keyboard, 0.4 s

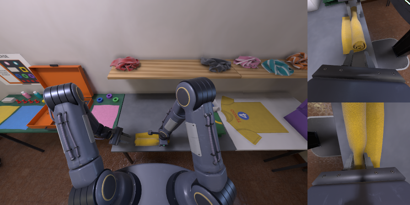R 48 746 290, -11 99 8, -3 -8 100, 30. L -175 716 290, 76 65 0, -17 19 -97, 33. Base. Head 0 48. Camera 774, 0 74 67, 100 0 0

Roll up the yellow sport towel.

R> x1 L> a3 r5 w1 i18 e15 z4
